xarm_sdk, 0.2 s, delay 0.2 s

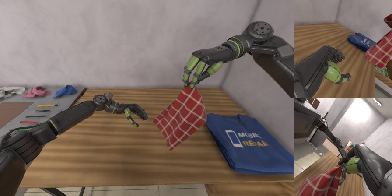R 436 -142 1185, -12 46 -88, -25 85 47, 0, tips 8 44 123, 21 47 125, 6 57 128, -12 47 122, -28 49 109. L 516 31 927, -54 -64 -54, -76 65 0, 50, tips 15 -14 124, 21 -79 126, 4 -80 125, -13 -80 121, -28 -82 109. Base. Head 0 36. Camera 124 1 1364, 80 0 -60, 0 -100 0
right.set_servo_cartesian([436.3, -141.8, 1185.0, 151.9, 0.7, -164.0])
right.set_gripper_position(0)
right.move_thumb(8.3, 44.4, 123.2)
right.move_index(21.1, 47.3, 124.7)
right.move_middle(6.3, 57.4, 128.2)
right.move_ring(-12.0, 47.5, 121.9)
right.move_little(-27.7, 48.9, 109.3)
left.set_servo_cartesian([516.4, 30.6, 926.6, -179.8, -57.2, -130.5])
left.set_gripper_position(446)
left.move_thumb(15.0, -14.2, 124.5)
left.move_index(21.0, -79.5, 125.6)
left.move_middle(3.7, -79.6, 125.4)
left.move_ring(-12.8, -80.0, 121.4)
left.move_little(-27.6, -81.9, 109.0)
base.move(0.0, 0.0, 0.0)
head.move(0.0, 36.0)

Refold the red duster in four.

right.set_servo_cartesian([429.6, -136.2, 1181.3, 152.2, 0.4, -164.0])
right.move_thumb(21.1, 83.0, 100.0)
right.move_index(18.3, 25.4, 112.6)
right.move_middle(4.8, 38.7, 118.5)
right.move_little(-27.6, 49.7, 109.3)
left.set_servo_cartesian([516.9, 30.4, 926.1, -179.8, -57.3, -130.4])
left.move_thumb(15.1, -14.8, 124.8)
left.move_index(21.1, -79.5, 125.2)
left.move_middle(3.7, -79.3, 125.4)
left.move_ring(-12.8, -79.9, 121.4)
base.move(0.1, 0.2, 0.0)
head.move(0.0, 36.1)
